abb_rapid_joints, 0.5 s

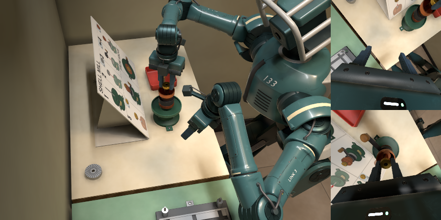R joints 100 33 -77 105 -77 104 -165, 411 -103 991, 1 1 -100, -86 50 0, 27. L joints 84 46 -48 128 -84 101 33, 368 128 1027, 28 -31 -91, -73 -68 0, 78. Torso joints 291. Base. Camera 581 836 1894, -12 -67 -73, -99 17 0
T_ROB_R: MoveAbsJ [100.0,32.6,-77.4,105.1,-76.9,104.2,-164.7], vmax, fine, tool0;
T_ROB_R: g_MoveTo 27.4;
T_ROB_L: MoveAbsJ [83.6,46.2,-48.3,128.2,-84.1,101.4,33.4], vmax, fine, tool0;
T_ROB_L: g_MoveTo 78.0;
Set_torso [290.6];
Set_base [0.0,0.0,0.0];

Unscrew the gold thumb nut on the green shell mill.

T_ROB_R: MoveAbsJ [100.5,32.6,-78.0,104.9,-76.6,104.1,-155.1], vmax, fine, tool0;
T_ROB_R: g_MoveTo 42.3;
Set_base [0.1,0.0,0.0];
